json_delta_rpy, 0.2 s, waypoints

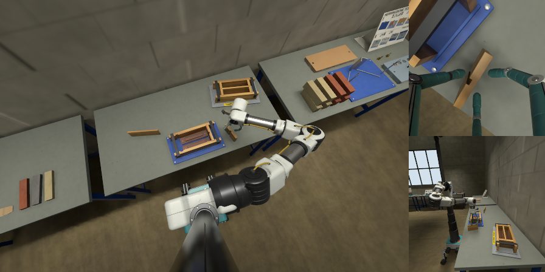R 427 -339 85, 0 0 -100, 28 -96 0, 47, tips 0 -30 200, 26 15 200, -26 15 200. Base. Camera 28 -27 1155, 35 -10 -93, -28 -96 0

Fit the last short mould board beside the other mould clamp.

{"arm": {"position": {"x": -0.5, "y": 0.4, "z": -19.3}, "rotation": {"roll": 0.0, "pitch": -0.2, "yaw": -0.2}, "thumb": {"thumb_x": 0.0, "thumb_y": -0.1, "thumb_z": 0.0}, "index": {"index_x": 0.2, "index_y": 0.0, "index_z": -0.1}, "middle": {"middle_x": -0.2, "middle_y": 0.0, "middle_z": -0.1}}, "base": {"forward": 0.1, "left": -0.2, "turn_left": 0.0}}
